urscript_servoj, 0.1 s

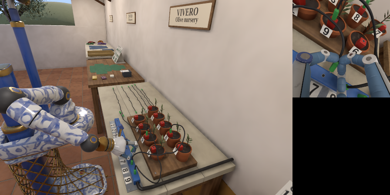R joints 121 64 57 115 32 20 -29, 376 -384 92, 86 5 -51, 5 -100 -2, 2, tips 0 -14 133, 2 2 133, -9 6 131. Torso joints 524. Base. Camera 143 -928 680, 41 79 -45, 89 -45 3
servoj([2.1118, 1.1115, 1.0029, 2.0153, 0.5597, 0.3430, -0.5070])
rq_move(251)
set_thumb([0.000, -0.014, 0.133])
set_index([0.002, 0.002, 0.133])
set_middle([-0.009, 0.006, 0.131])
set_torso([0.524])
set_base([0.000, 0.000, 0.0000])

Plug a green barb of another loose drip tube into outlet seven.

servoj([2.1075, 1.1127, 0.9979, 2.0058, 0.5575, 0.3456, -0.5052])
rq_move(254)
set_thumb([0.000, -0.007, 0.129])
set_index([-0.007, -0.004, 0.126])
set_middle([-0.004, 0.002, 0.127])
